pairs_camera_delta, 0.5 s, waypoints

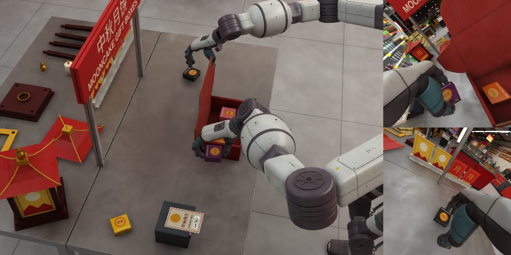R 40 -267 2102, 1 69 73, -88 -34 33, 75, tips 22 10 153, 30 106 154, 5 105 155. L 77 85 1719, -2 68 73, 100 8 -5, 53, tips 21 -22 153, 30 -96 155, 6 -96 154. Base. Camera 2246, 0 -68 -74

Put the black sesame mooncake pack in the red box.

R: position x=-42 y=-9 z=+23 rotation rx=+0.5 ry=+1.1 rz=+2.0 grip=+1 thumb thumb_x=+0 thumb_y=+0 thumb_z=+0 index index_x=+0 index_y=+0 index_z=+0 middle middle_x=+0 middle_y=+0 middle_z=+0 | L: position x=+41 y=-76 z=+67 rotation rx=-0.1 ry=+4.5 rz=+3.9 grip=-15 thumb thumb_x=+0 thumb_y=-9 thumb_z=-1 index index_x=+0 index_y=+5 index_z=+0 middle middle_x=+0 middle_y=+3 middle_z=-1 | base forward=+0 left=+0 turn_left=+0.0
